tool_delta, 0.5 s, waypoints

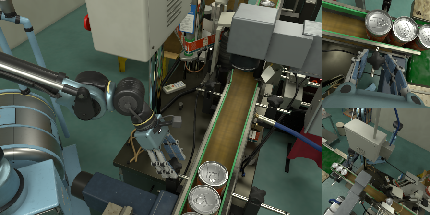R 28 667 480, 44 88 -18, -40 2 -92, 55. Camera 1553, 0 68 73, 100 0 0

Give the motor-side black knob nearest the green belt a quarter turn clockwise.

R501500500500500500517
